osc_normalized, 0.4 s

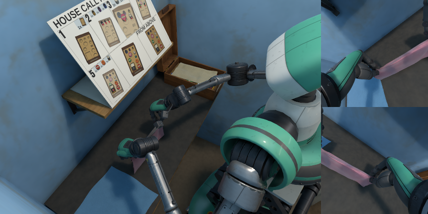R 468 167 123, -5 6 -100, 97 23 -3, 0, tips 16 36 125, 24 51 126, 7 51 125, -10 43 56, -22 42 51. L 422 358 123, -1 -6 -100, -98 -21 2, 0, tips 15 -38 126, 24 -50 126, 6 -52 126, -10 -43 56, -22 -42 51. Base. Camera 33 573 912, 47 -46 -76, -72 -69 -3

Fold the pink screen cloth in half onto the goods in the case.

[-0.037, -0.051, 0.008, 0.041, -0.003, -0.001, 1.00, 0.000, 0.000, 0.000, 0.000, 0.000, 0.000, 0.000, 0.000, 0.000, 0.000, 0.000, 0.000, 0.000, 0.000, 0.000, 0.052, -0.032, -0.003, 0.027, -0.034, -0.121, 1.00, 0.000, 0.000, 0.000, 0.000, 0.000, 0.000, 0.000, 0.000, 0.000, 0.000, 0.000, 0.000, 0.000, 0.000, 0.000, 0.000, 0.000, 0.000]
